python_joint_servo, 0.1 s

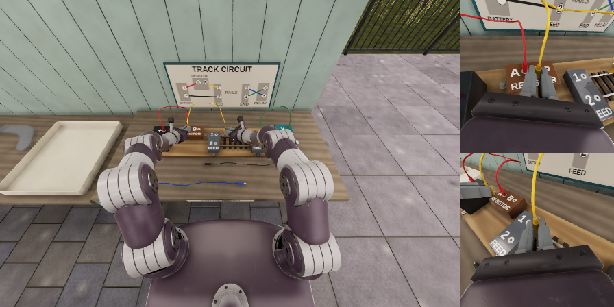R joints -8 49 45 47 119 39 37, 670 25 103, 63 64 -43, 71 -70 0, 12. L joints 17 41 59 42 121 38 35, 683 256 107, 86 -29 -42, -32 -95 -1, 12. Torso joints 732. Base. Camera 17 2 779, 59 0 -81, 1 -100 0
right.servo_j([-0.148, 0.863, 0.794, 0.816, 2.081, 0.673, 0.639])
right.gripper.move(0.012)
left.servo_j([0.298, 0.714, 1.035, 0.726, 2.113, 0.668, 0.613])
left.gripper.move(0.012)
torso.move(0.732)
base.move(0.000, 0.000, 0.000)

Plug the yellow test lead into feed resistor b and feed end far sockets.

right.servo_j([-0.211, 0.937, 0.746, 0.748, 2.118, 0.620, 0.652])
right.gripper.move(0.000)
left.servo_j([0.228, 0.786, 0.984, 0.667, 2.160, 0.610, 0.625])
left.gripper.move(0.000)
